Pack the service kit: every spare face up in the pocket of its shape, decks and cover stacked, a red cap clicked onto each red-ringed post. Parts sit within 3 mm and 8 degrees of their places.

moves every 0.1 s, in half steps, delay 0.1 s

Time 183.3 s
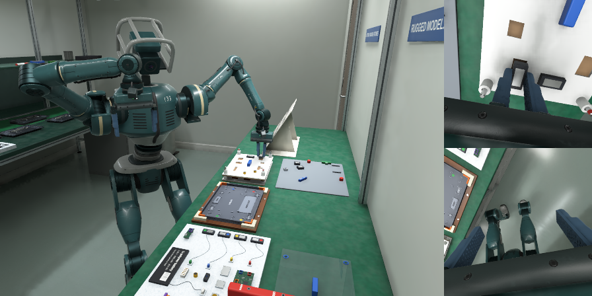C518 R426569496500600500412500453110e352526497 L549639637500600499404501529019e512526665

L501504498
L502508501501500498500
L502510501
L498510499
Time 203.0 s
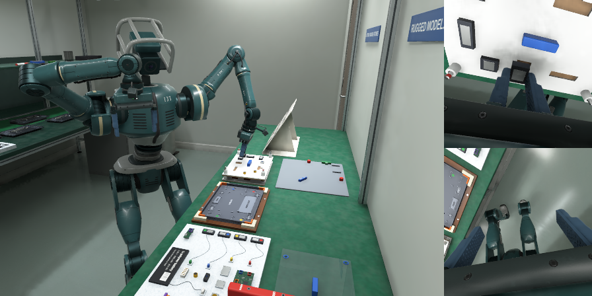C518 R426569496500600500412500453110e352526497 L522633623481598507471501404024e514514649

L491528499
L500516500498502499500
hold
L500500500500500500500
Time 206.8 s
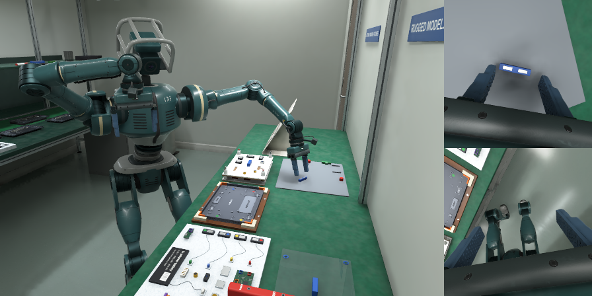C518 R426569496500600500412500453110e352526497 L592641585519595477424499435066e537555649

L506514499
L501504498498500499500
hold
hold
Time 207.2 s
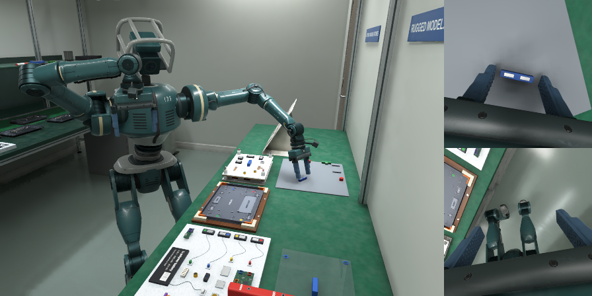C518 R426569496500600500412500453110e352526497 L593644584520595476424500435066e538560648

L500504500
L501508498
L501512498
L501512498
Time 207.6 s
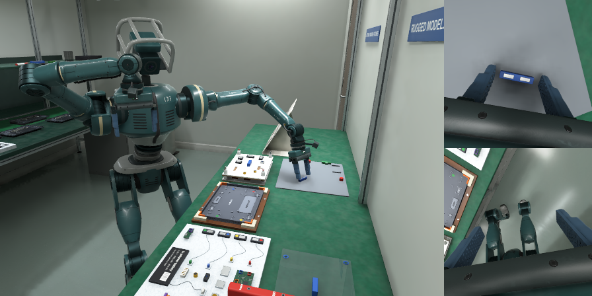C518 R426569496500600500412500453110e352526497 L593645584520595476424500435066e538560648

L500512500
L500510500
hold
hold
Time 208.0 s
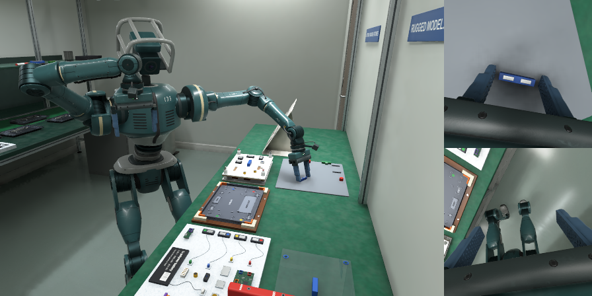C518 R426569496500600500412500453110e352526497 L593647584520595476424500435066e538563648

L500500500500500500460
L500502500500500500460
L500502500500500500460
L500502500500500500460
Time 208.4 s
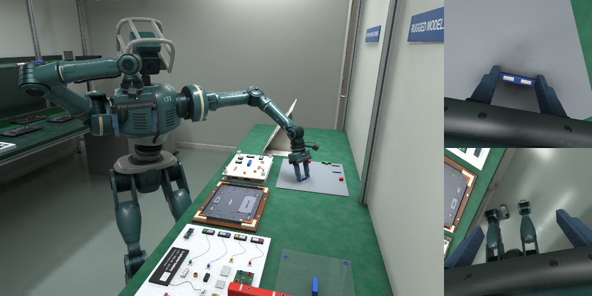C518 R426569496500600500412500453110e352526497 L593647584520595476424500435054e538563648

L500502500500500500490
L500502500500500500490
L500502500500500500490
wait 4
L499482502501502498500
L492464502503508499500
L467458507510530499500
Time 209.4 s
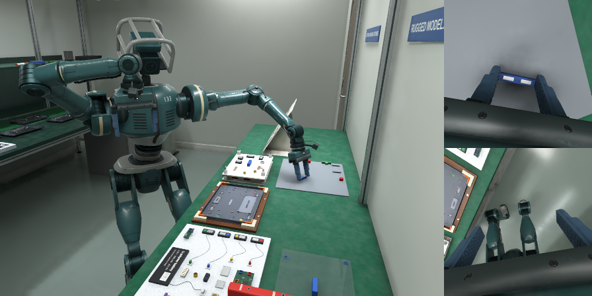C518 R426569496500600500412500453110e352526497 L593645584521595477423501436053e538561648

L439462513517554499500
L425464516519570500500
L419468519521578501500
L418474521518582502500
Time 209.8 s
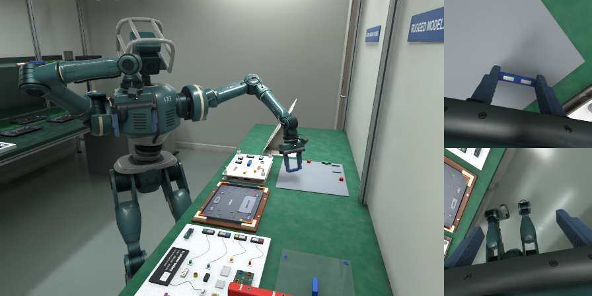C518 R426569496500600500412500453110e352526497 L580637587512598482404507475053e535548649

L419480519516582505500
L421484518515584507500
L423488519512584508500
L424492518508584510500
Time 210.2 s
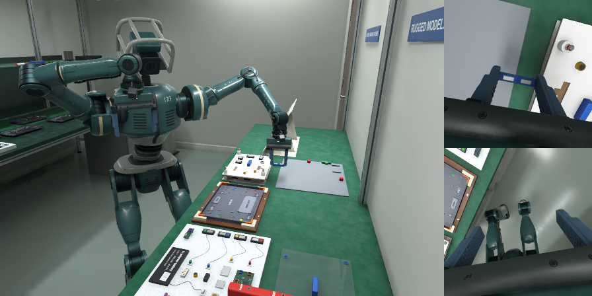C518 R426569496500600500412500453110e352526497 L562633591500600490407504537053e531540652

L427496517507582512500
L426500519504582512500
L421504518500582514500
L413506520499582516500
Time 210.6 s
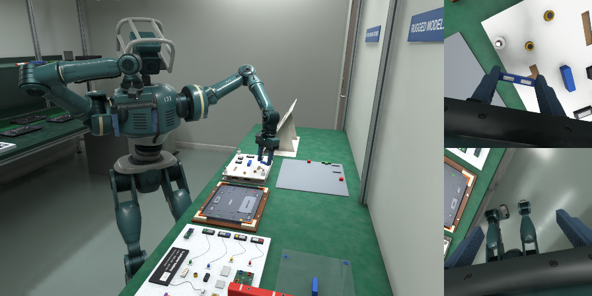C518 R426569496500600500412500453110e352526497 L545632595488599498447495585053e528537654

L407506523498582518500
L407508523495574518500
L407512523494564517500
L420512520493550515500
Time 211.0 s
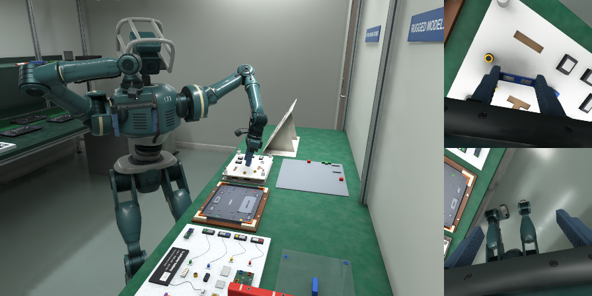C518 R426569496500600500412500453110e352526497 L525634600476597506504495600053e527537656

L435512515495538511500
L462516507496522507500
L483522504498508503500
L496514502
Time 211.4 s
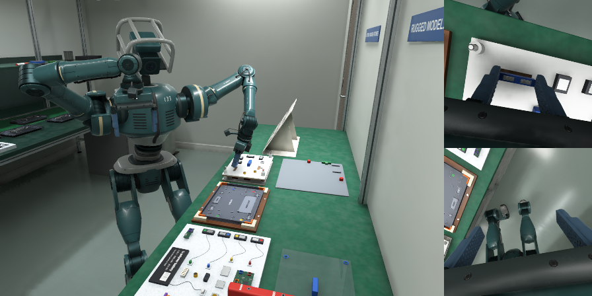C518 R426569496500600500412500453110e352526497 L513638603472595509528500596053e528538656

L500504500
hold
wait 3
L501504498
L499508497499500502500
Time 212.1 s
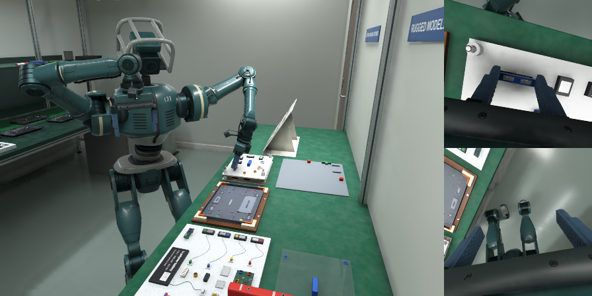C518 R426569496500600500412500453110e352526497 L513639603471595509528500596053e528539655

L499508497
L500508500
L500510500
L500510500
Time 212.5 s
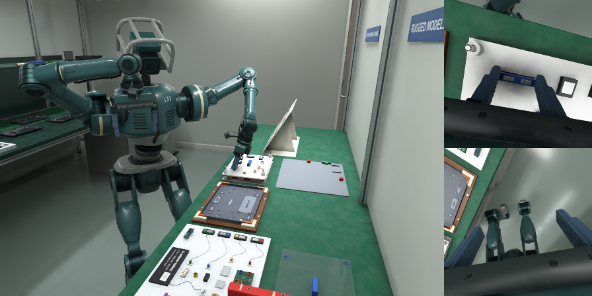C518 R426569496500600500412500453110e352526497 L513641602471595508528500596053e529540655

L500506500
hold
hold
L500500500500500500510
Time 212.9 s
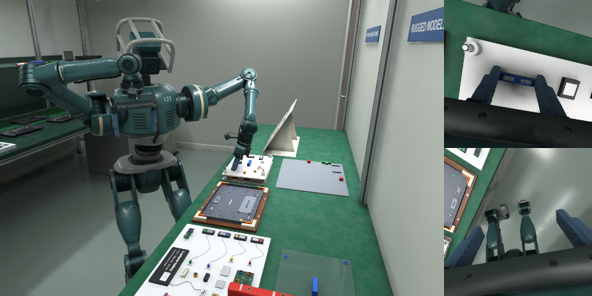C518 R426569496500600500412500453110e352526497 L513642602471595509528500596053e530541655

L500500500500500500509
hold
hold
L500490500
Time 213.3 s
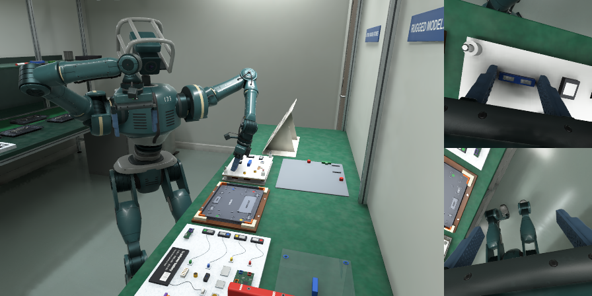C518 R426569496500600500412500453110e352526497 L513642602471595509528500596062e530541655

L500474500
L500466500
L500470500
L500478500
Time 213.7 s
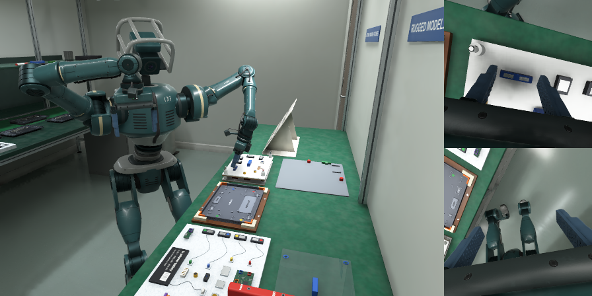C518 R426569496500600500412500453110e352526497 L513636602471595508528500596062e528538656

hold
hold
hold
Le501512506
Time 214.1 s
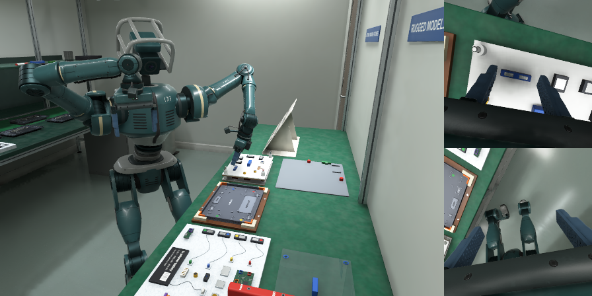C518 R426569496500600500412500453110e352526497 L513634602471595508528500596062e526536656

Le500526519
L501500498e498536525
Le499536521
Le499534521
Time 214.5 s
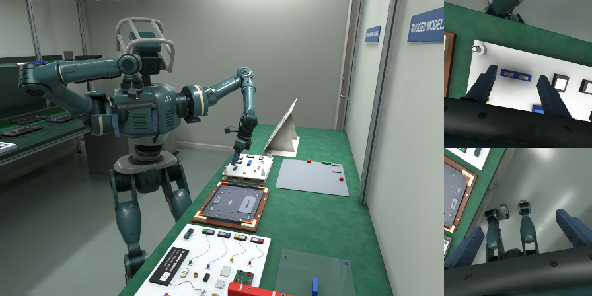C518 R426569496500600500412500453110e352526497 L513635602470595508528500596062e526541660

Le497532519
L502500501e496532517
L502498501501500498500e497530512
Le496530517
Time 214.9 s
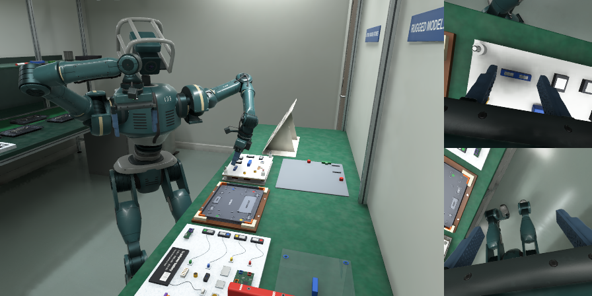C518 R426569496500600500412500453110e352526497 L513634603470595508528500596062e525548664

Le497532512
Le496532509
Le496530509
Le495528511
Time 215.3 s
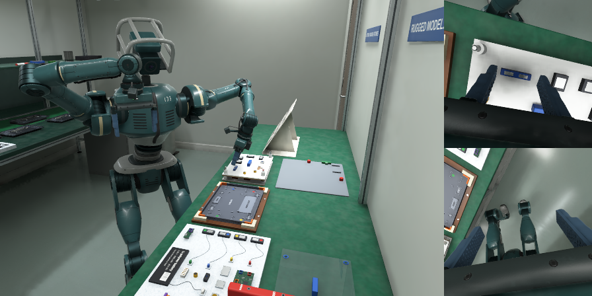C518 R426569496500600500412500453110e352526497 L513634602471595509528500596062e524555667

hold
hold
hold
L518500498503490495474
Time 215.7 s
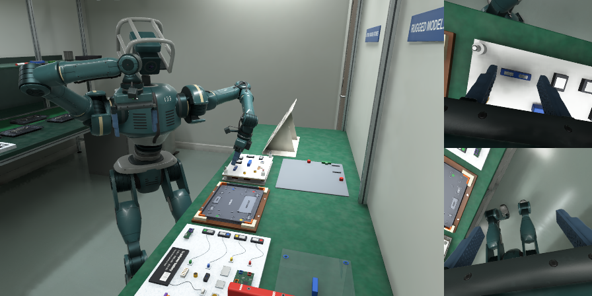C518 R426569496500600500412500453110e352526497 L513634602471595508528500596062e524558668

L541502496504476491500
L565504495505458484500
L587504494509444479500
L603504495508434477500
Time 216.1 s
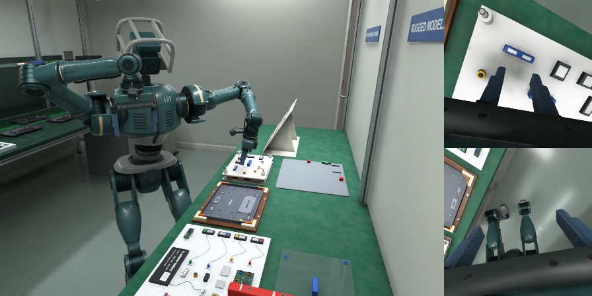C518 R426569496500600500412500453110e352526497 L524635602477597506504495600036e524558668

L614504497506426476500
L616504501503422473500e504508498
L615504506500422474500e504510498
L615502510495420475500
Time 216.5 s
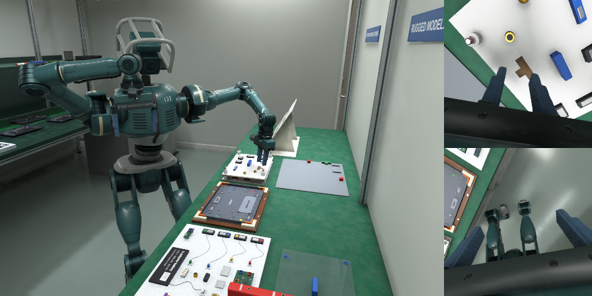C518 R426569496500600500412500453110e352526497 L548636602493600502449495586036e525559667

L613504513492422476500
L611504517489422476500
L612502522485420479500
L609502527483424479500
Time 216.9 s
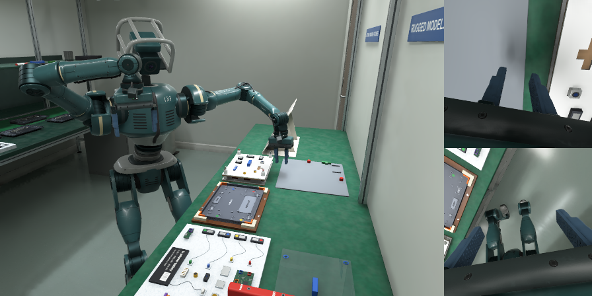C518 R426569496500600500412500453110e352526497 L573636606511599497409511541036e526560666

L609502530480424480500e505512496
L607502534476424482500
L605502537473424483500
L605502544470424483500
